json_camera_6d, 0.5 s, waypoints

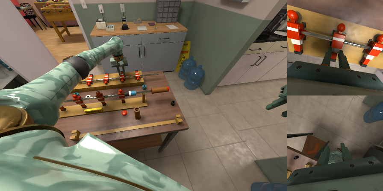R 505 55 358, 13 52 85, 75 51 -42, 35. L -167 -171 732, 0 63 78, -99 12 -11, 22. Base. Head 25 50. Camera 523, 0 -64 -77
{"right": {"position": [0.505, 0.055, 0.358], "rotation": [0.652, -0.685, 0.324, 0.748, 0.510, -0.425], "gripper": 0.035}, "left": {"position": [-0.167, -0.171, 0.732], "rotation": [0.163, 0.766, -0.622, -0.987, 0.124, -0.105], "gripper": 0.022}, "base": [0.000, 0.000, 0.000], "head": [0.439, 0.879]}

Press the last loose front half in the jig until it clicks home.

{"right": {"position": [0.505, 0.055, 0.358], "rotation": [0.652, -0.685, 0.324, 0.747, 0.511, -0.424], "gripper": 0.035}, "left": {"position": [-0.168, -0.170, 0.734], "rotation": [0.163, 0.764, -0.624, -0.987, 0.124, -0.106], "gripper": 0.035}, "base": [0.000, 0.000, 0.000], "head": [0.437, 0.879]}
